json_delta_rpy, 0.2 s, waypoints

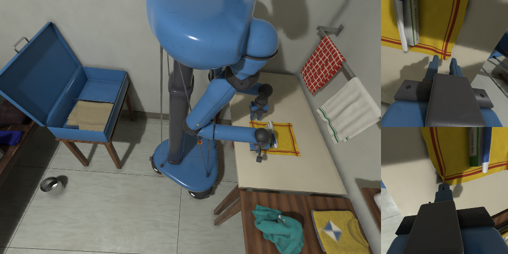R 344 -199 310, 34 21 -92, 94 0 34, 2. L 348 10 342, 14 0 -99, -99 0 -14, 30. Base. Camera -110 -730 1215, 6 58 -81, 99 4 10

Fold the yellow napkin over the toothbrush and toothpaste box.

{"right": {"position": {"x": -0.3, "y": 0.1, "z": 0.1}, "rotation": {"roll": -0.1, "pitch": 0.0, "yaw": -0.1}, "grip": 0.00}, "left": {"position": {"x": -3.7, "y": -6.9, "z": -22.1}, "rotation": {"roll": 0.1, "pitch": 3.9, "yaw": 0.0}, "grip": 0.29}, "base": {"forward": 0.0, "left": 0.1, "turn_left": 0.0}}
